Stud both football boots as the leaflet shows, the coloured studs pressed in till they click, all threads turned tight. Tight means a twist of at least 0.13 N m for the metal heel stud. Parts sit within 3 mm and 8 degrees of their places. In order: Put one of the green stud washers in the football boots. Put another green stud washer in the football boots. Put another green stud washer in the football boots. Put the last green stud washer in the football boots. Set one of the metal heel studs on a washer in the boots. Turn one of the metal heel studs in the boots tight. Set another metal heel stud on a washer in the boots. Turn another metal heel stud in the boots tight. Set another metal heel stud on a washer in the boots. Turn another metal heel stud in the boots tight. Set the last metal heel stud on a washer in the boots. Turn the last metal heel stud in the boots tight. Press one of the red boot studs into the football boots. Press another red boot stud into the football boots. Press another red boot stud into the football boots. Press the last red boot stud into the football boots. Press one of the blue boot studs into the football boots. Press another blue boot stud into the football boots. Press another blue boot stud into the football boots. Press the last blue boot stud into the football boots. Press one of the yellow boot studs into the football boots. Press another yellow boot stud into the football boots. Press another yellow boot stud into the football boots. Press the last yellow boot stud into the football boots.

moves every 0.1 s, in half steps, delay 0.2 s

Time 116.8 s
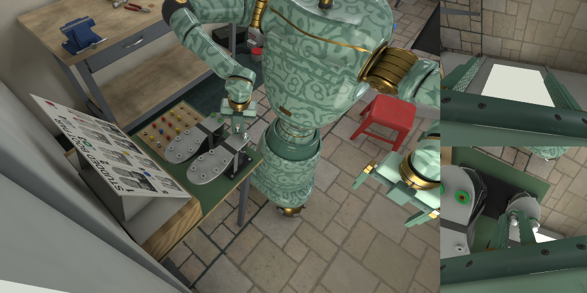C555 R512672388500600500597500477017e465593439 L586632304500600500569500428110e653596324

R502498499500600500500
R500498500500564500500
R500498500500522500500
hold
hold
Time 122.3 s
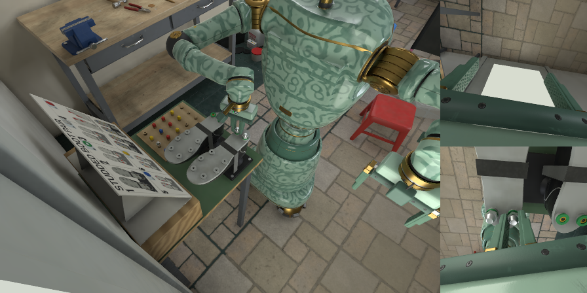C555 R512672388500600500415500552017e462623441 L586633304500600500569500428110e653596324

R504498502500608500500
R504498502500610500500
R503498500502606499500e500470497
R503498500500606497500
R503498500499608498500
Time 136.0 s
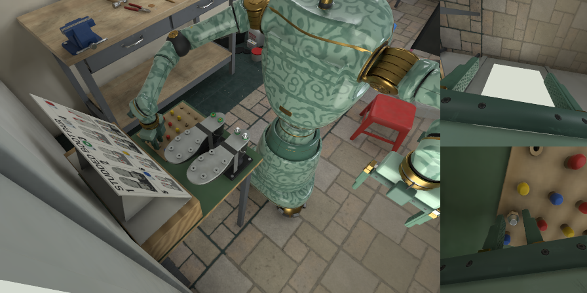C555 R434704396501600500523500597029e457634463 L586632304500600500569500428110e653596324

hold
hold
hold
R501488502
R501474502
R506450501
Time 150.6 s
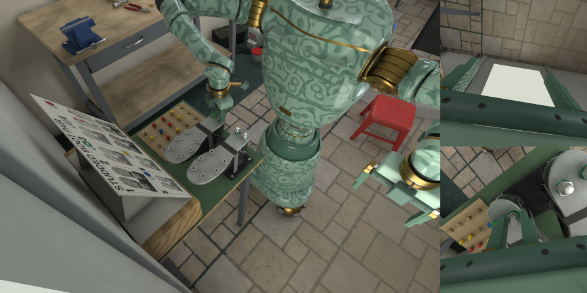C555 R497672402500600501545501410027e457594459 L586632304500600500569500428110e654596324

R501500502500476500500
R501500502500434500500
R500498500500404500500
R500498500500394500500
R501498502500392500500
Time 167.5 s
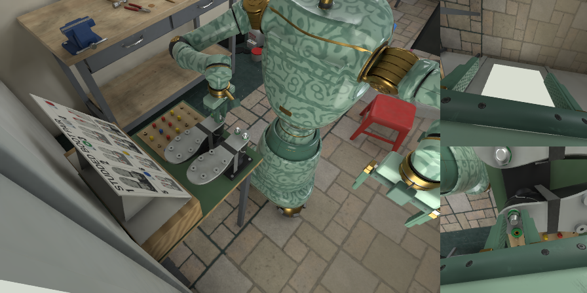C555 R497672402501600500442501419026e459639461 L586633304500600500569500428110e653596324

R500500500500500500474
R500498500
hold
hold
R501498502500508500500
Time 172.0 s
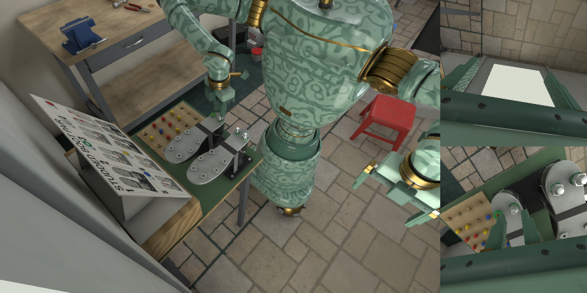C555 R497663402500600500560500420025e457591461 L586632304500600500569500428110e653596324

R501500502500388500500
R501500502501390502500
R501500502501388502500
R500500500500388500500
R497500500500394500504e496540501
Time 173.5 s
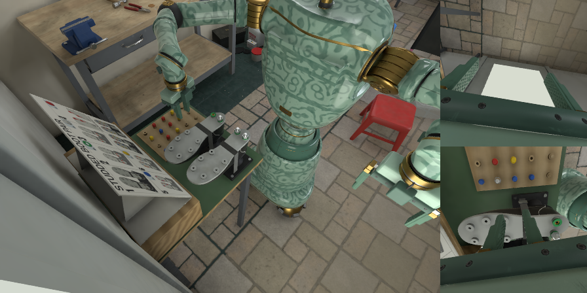C555 R462662398501600501555499584029e453612470 L586632304500600500569500428110e654596324

R470600497498478501500
R489606498498478501500
R497598500498478504500
R500582500498480504500
R502558499498480501500
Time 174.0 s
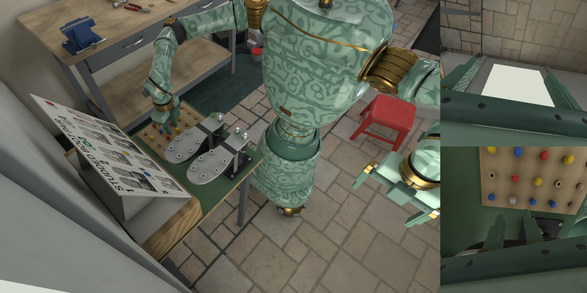C555 R451685397502600501537499593029e454626470 L586632304500600500569500428110e654596324

R502538499500480500500
R502516499498488501500
R500504500
hold
R501500502500500500500
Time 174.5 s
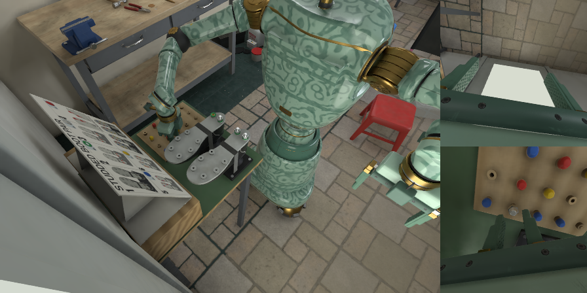C555 R451696397501600500522500598029e456635469 L586632304500600500569500428110e654596324

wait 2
R502518499
R500534500
R500532500
R500522500
R501514502
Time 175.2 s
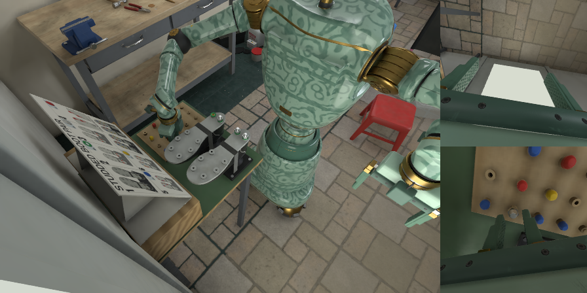C555 R451700397501600500522500598029e457637469 L586632304500600500569500428110e654596324

R500508500
R500502500
hold
R501500502500498500471
hold
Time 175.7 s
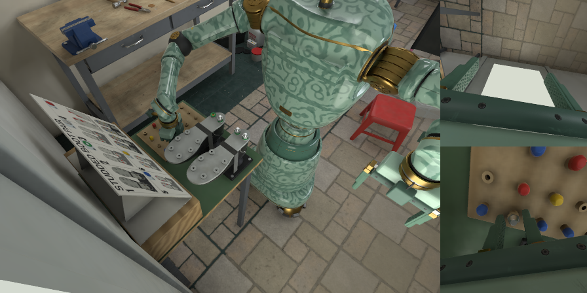C555 R451704397501600500522500598029e458639469 L586632304500600500569500428110e654596324

R500498500500500500500
hold
hold
R500490500
R501474502
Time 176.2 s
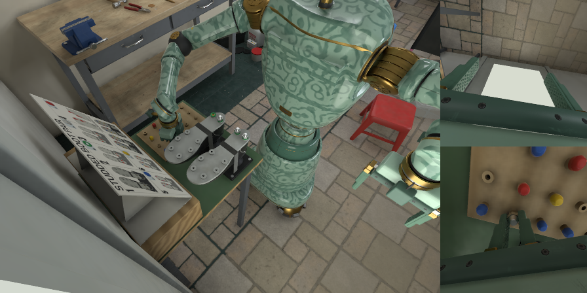C555 R451704397501600500522500598017e458639469 L586632304500600500569500428110e654596324

R501448502
R503426500500498500500
R504408502500484500500
R504400502502470499500
R504396502502462499500
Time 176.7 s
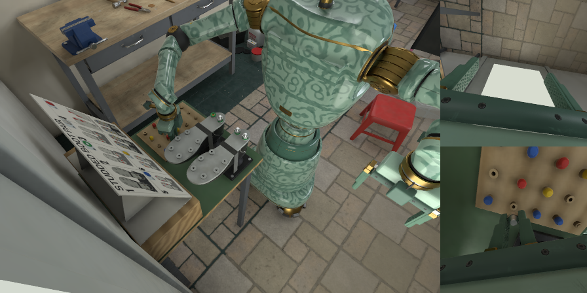C555 R451692397500600499520500598017e456634470 L586632304500600500569500428110e654596324

R510398503502462499500
R528406507500460500500
R549420513500460500500
R573450521502462499500
R592478527502462499500
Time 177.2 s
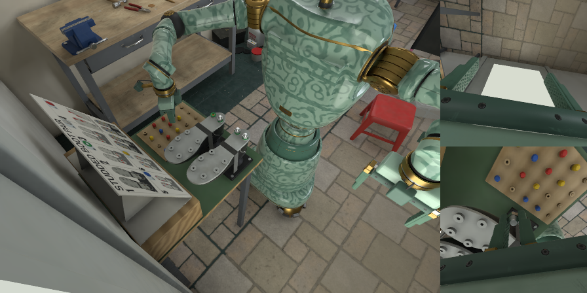C555 R456666398500600499485501599017e453621471 L586633304500600500569500428110e654596324

R599498527502460499500
R602504527500460497500
R591504525500462497500
R578504522502460499500
R556504516502460499500
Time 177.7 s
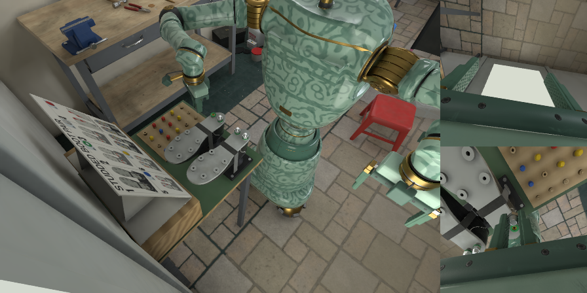C555 R480662405500600499451500587017e453617472 L586633304500600500569500428110e654596324

R536502508502456499500e502518486
R518500504502436499500
R506500501502414499500
R501500502500404500500
R501500502500402500500
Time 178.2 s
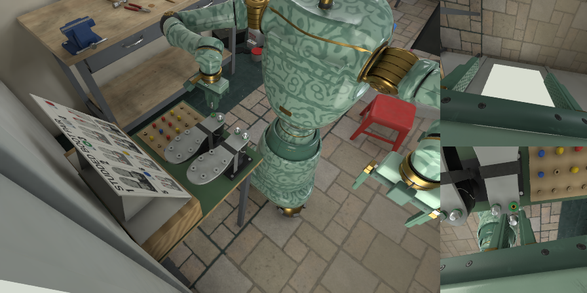C555 R490662408500600501415500553017e453620469 L586632304500600500569500428110e653596324

R501500502500400500500
R500500500500400500500
R500500500500400500500e503514498
R500500500500408500500
R501498502500442500500
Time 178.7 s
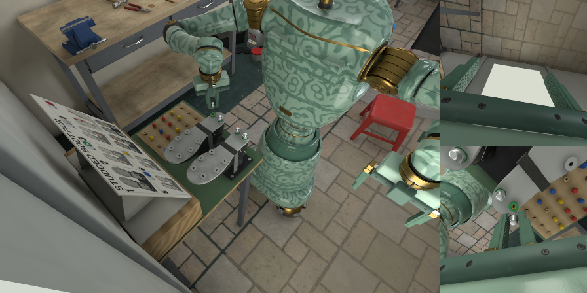C555 R490662408501600500407501464017e455628468 L586632304500600500569500428110e653596324

R501498502500478500500
hold
R500500500
R500504500
R501518502
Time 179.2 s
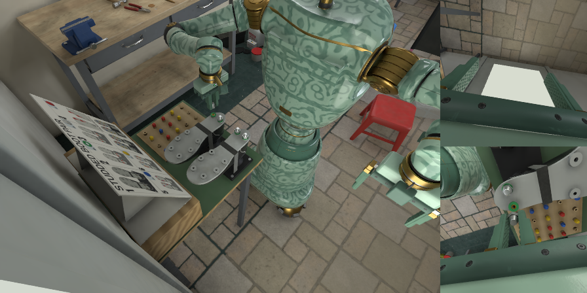C555 R490662408501600500425501434017e455630468 L586632304500600500569500428110e654596324

R501534502
R501534502
R500528500
R500518500
R500514500
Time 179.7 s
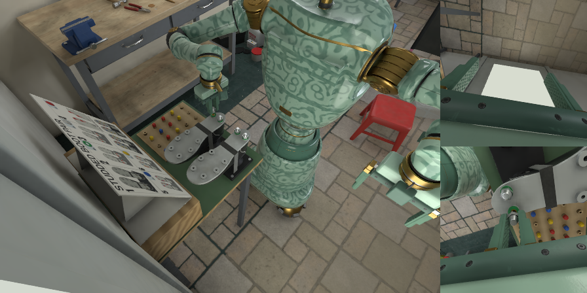C555 R490668408501600500425501434017e456635469 L586632304500600500569500428110e654596324

R501510502
R501510502500508500500
R501506502499546498500
R501504502500586500500
R501504502500606500500
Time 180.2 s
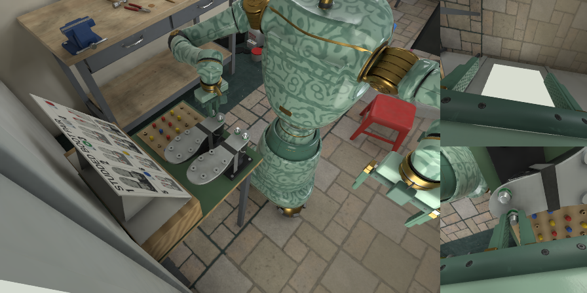C555 R490672408500600500421500439017e457638469 L586632304500600500569500428110e653596324

R501504502500612500500
R501504502502614499500
R501504502500614497500
R501504502500612500500
R501504502500612500500e496476501
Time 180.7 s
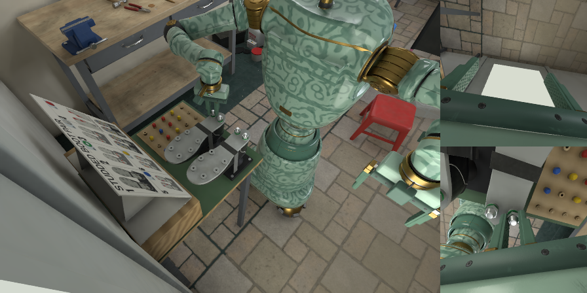C555 R490672408501600500406501533017e455629471 L586632304500600500569500428110e653596324

R503504500500614500500
R503504500502612499500
R503504500499612498500
R503504500500614500500
R501504502502612499500
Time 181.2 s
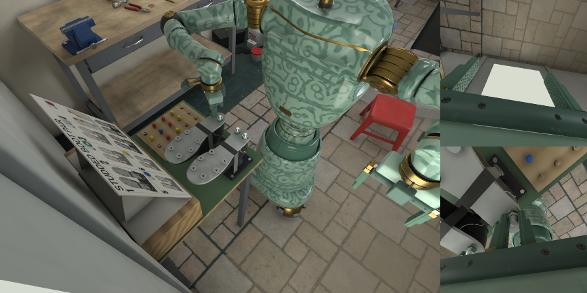C555 R490672408500600500480500598017e453621471 L586632304500600500569500428110e653596324

R503504500499614498500
R503504500499612498500e500482500
R503504500500614497500
R503502500500614497500
R503502500499614498500
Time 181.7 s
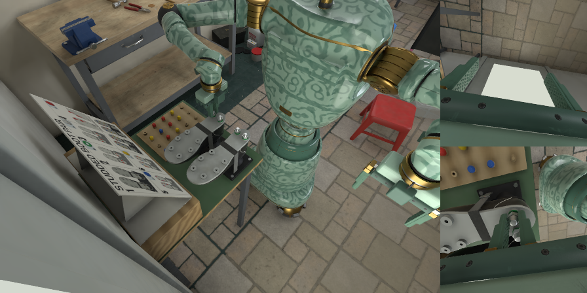C555 R490672408500600500574500567017e453614471 L586632304500600500569500428110e653596324

R503502500499612498500
R503502500499612498500
R503502500499612498500
R503502500499612498500
R500502500499614498500
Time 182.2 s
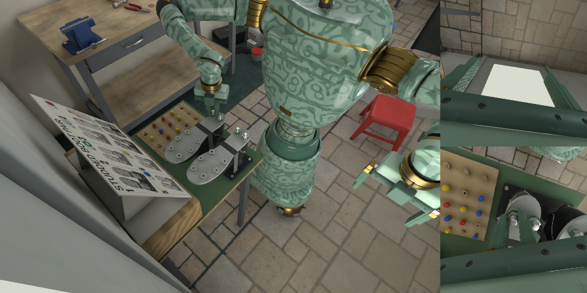C555 R490672408500600500595500470017e453606470 L586632304500600500569500428110e654596324

R500502500499606498500
R500496500499568498500
R503492500
hold
R503490500500500500500
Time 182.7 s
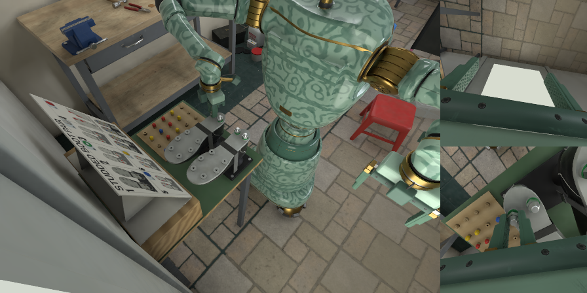C555 R490672408500600501543500410017e454600469 L586633304500600500569500428110e654596324

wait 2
R502490499500500500510
R500490500500500500509
R501492502
hold
R501502502500494500500
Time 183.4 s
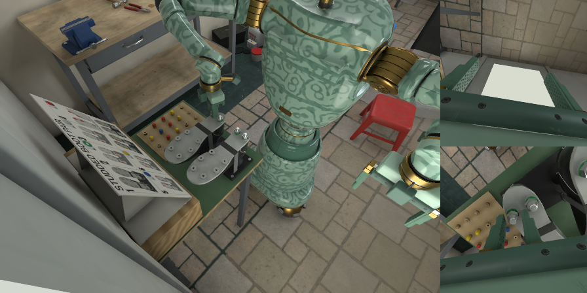C555 R490671408500600500543500410027e454599469 L586632304500600500569500428110e654596325

R501500502500456500500
R501498502500416500500e495530506
R501500502500396500500
R500500503500392500500
R500498500500392500500
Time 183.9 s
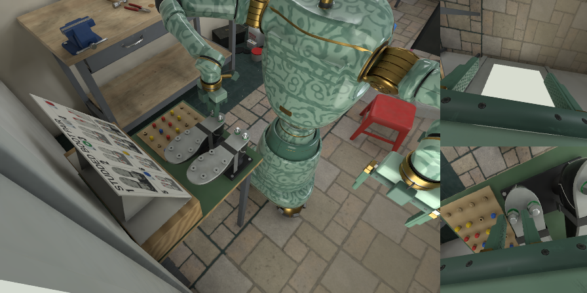C555 R490671408500600500569500428026e454602470 L586632304500600500569500428110e654596324

R500498500500392500500
R500498500500392500500
R501498502500392500500
R501498502500394500500
R501498502500392500500
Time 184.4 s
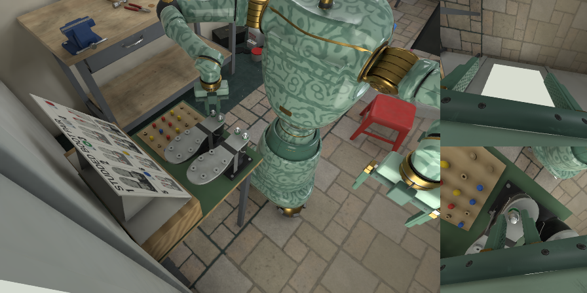C555 R490670408501600500598499520026e453609471 L586632304500600500569500428110e654596324

R500500500498392501500
R500502500498392501500e502534499
R501502502501392502500
R501500502501392502500
R500500500500392500500
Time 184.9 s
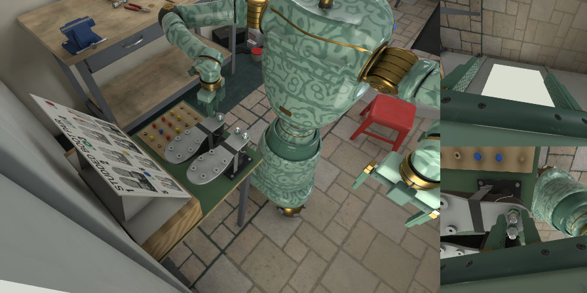C555 R490670408501600500536499593026e453616471 L586632304500600500569500428110e654596324

R501502502500390500500
R500502500498394501500
R500502500500394500500e506536498
R501502502500394500500
R501502502500392500500
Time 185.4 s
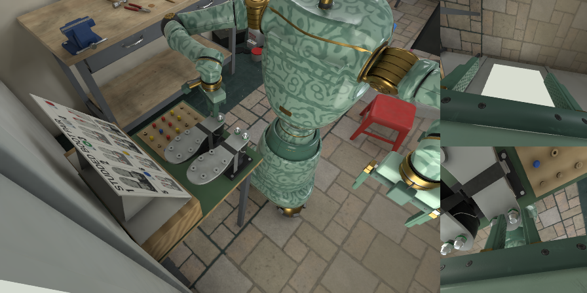C555 R490671408501600500440500580026e454624471 L586632304500600500569500428110e653596324

R500500500500392500500
R500500500500392500500
R501502502500394500500e510538497
R501502502500394500500
R503502500500392500500
